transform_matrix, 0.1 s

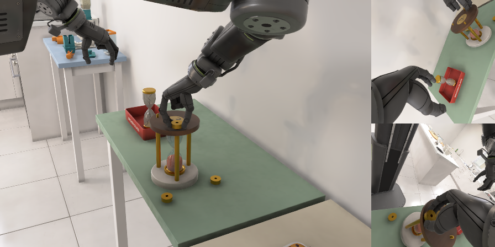R 409 -133 174, 1 -1 -100, -41 91 -1, 20, tips 13 23 104, 20 55 105, 6 56 105, -8 34 50, -18 33 45. L 437 208 245, 20 24 -95, -77 64 0, 50, tips 13 -7 105, 20 -71 106, 5 -70 105, -8 -34 56, -18 -32 50. Base. Camera -127 -685 533, 65 63 -42, 70 -71 1
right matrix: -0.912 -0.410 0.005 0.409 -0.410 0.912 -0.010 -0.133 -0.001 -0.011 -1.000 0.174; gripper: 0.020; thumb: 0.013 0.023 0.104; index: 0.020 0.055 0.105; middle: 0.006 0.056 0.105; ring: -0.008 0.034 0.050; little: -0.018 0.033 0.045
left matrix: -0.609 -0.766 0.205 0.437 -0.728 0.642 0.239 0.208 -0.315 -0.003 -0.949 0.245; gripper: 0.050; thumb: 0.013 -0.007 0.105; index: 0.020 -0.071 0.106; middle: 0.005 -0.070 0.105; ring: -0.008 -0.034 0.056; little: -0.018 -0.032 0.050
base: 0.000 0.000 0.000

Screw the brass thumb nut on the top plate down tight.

right matrix: -0.998 0.067 0.001 0.409 0.067 0.998 -0.003 -0.133 -0.001 -0.003 -1.000 0.174; gripper: 0.005; thumb: 0.014 0.038 0.100; index: 0.019 0.048 0.103; middle: 0.005 0.049 0.103; ring: -0.008 0.034 0.048; little: -0.018 0.033 0.043
left matrix: -0.609 -0.766 0.204 0.437 -0.728 0.642 0.239 0.208 -0.315 -0.003 -0.949 0.245; gripper: 0.051; thumb: 0.013 -0.008 0.105; index: 0.020 -0.070 0.105
